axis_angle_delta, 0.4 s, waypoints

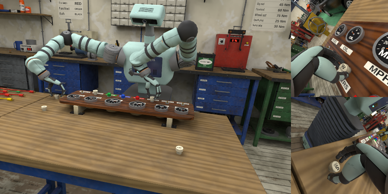R 323 -495 24, 0 0 -100, -38 93 0, 41, tips 13 13 104, 20 66 105, 5 66 105. L 334 75 85, -1 0 -100, -18 -98 1, 19, tips 13 -25 104, 21 -56 105, 5 -56 105. Base. Camera 1295 215 390, -94 -17 -30, -20 98 6

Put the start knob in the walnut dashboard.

right position: 0.0 0.0 0.1; gripper: 2.0; thumb: 0.0 1.2 0.0; index: 0.0 -1.2 0.0; middle: 0.0 -1.2 0.0
left position: 0.0 0.0 0.0; rotation: -0.28 0.88 -0.37 0.1; gripper: 1.7; thumb: 0.0 0.1 0.0; index: 0.0 -0.1 0.0; middle: 0.0 -0.1 0.0
base: 0.0 0.0 0.0
